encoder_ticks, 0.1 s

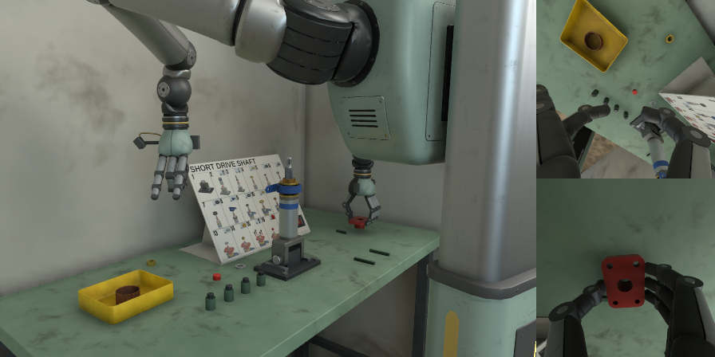R joints 89 43 -125 64 -56 14 -87, 596 -426 47, 0 1 -100, -92 -39 0, 50, tips 0 -35 144, 23 32 146, 0 32 146, -23 32 146. L joints 121 47 -130 112 -67 14 -65, 493 279 233, -1 -1 -100, 81 -59 0, 39, tips 0 30 129, 23 -103 129, 0 -28 131, -23 -103 129. Torso joints 751. Base. Camera -437 635 423, 83 -54 -16, -55 -84 0
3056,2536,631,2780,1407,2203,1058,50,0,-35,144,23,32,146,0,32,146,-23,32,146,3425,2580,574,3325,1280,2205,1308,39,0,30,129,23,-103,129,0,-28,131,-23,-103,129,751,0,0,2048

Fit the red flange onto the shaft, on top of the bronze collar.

3111,2562,651,2882,1354,2170,1102,35,0,-1,132,23,13,141,0,13,141,-23,13,142,3426,2581,574,3326,1280,2204,1307,40,0,29,129,23,-102,130,0,-28,131,-23,-102,129,751,0,0,2048
